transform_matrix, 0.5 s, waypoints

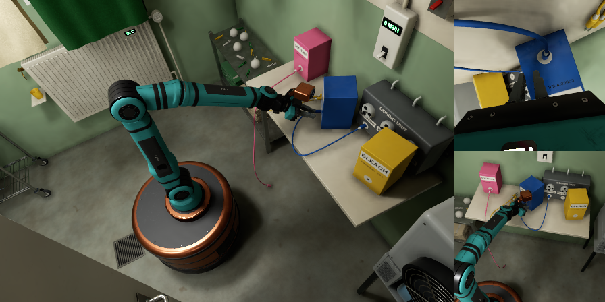R 752 39 889, 84 -22 -49, 31 95 11, 17. Base. Camera 434 -787 1888, -6 59 -80, 97 -15 -19
matrix: -0.441 0.307 0.843 0.752 0.240 0.946 -0.219 0.039 -0.865 0.106 -0.490 0.889; gripper: 0.017
base: 0.000 0.000 0.000

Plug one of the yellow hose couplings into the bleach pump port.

matrix: -0.635 0.196 0.747 0.745 0.126 0.981 -0.150 -0.026 -0.762 -0.001 -0.648 0.900; gripper: 0.009
